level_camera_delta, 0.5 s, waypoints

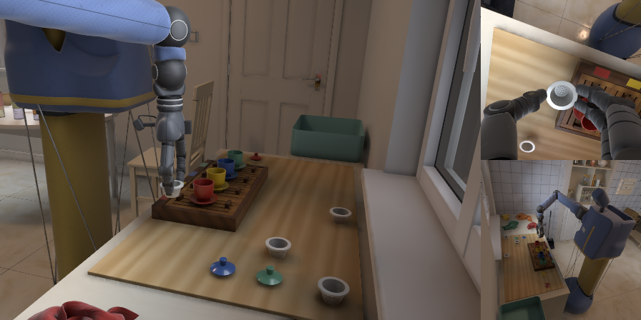R -155 336 873, 1 100 0, 0 0 100, 49, tips 0 -36 176, 15 36 178, -15 35 178. Base. Camera 475, 1 30 95, 100 -4 0

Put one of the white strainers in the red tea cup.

R567478575500500501485t500510498i500493498m500493499 B500500500
